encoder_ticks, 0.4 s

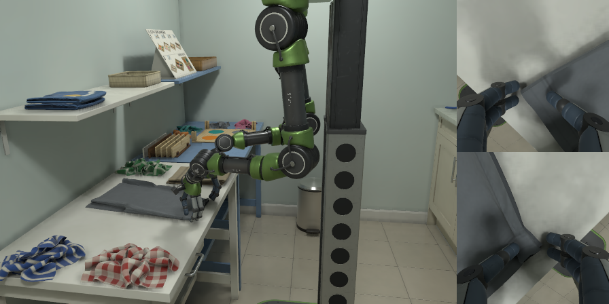R joints -19 -18 104 18 -45 149, 401 -88 824, 9 0 -100, -75 -66 -7, 38, tips 0 -28 145, 12 27 147, -12 27 147. L joints -18 -15 101 19 -46 146, 420 83 823, 9 0 -100, 73 -68 7, 38, tips 0 28 145, 12 -27 147, -12 -27 146. Torso joints 728. Base. Camera 18 1390 1451, 18 -94 -28, -98 -18 -3
1828,1848,3230,2251,1533,3742,38,0,-28,145,12,27,147,-12,27,147,1838,1882,3202,2270,1520,3714,38,0,28,145,12,-27,147,-12,-27,146,728,0,0,2048

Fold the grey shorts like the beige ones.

1827,1849,3221,2253,1541,3740,38,0,-28,145,12,27,147,-12,27,147,1837,1883,3195,2271,1526,3712,38,0,28,145,12,-27,147,-12,-27,146,728,0,0,2048
